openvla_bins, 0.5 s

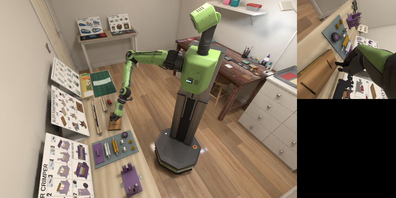R -269 147 1065, -65 59 48, 18 73 -66, 0, tips 15 39 124, 23 54 125, 6 51 125, -10 43 56. Base. Camera 940, 0 -73 -69

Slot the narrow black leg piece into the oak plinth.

128 143 142 128 128 128 1 128 128 128 128 128 128 128 128 128 128 128 128 128 128 128
